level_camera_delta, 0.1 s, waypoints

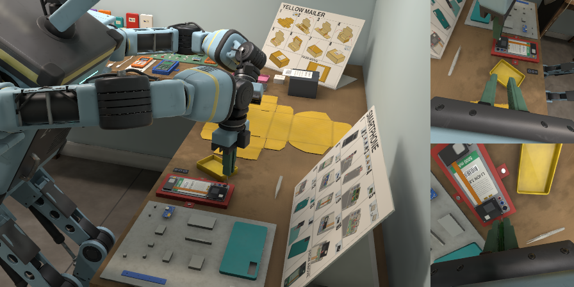R 59 598 970, 0 100 0, 48 0 88, 8. L 77 549 1136, -21 70 -69, -95 0 30, 20. Base. Camera 676, 2 48 88, 100 -4 0

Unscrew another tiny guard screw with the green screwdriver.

R500500500500560499492 L500500500500500501500 B500500500
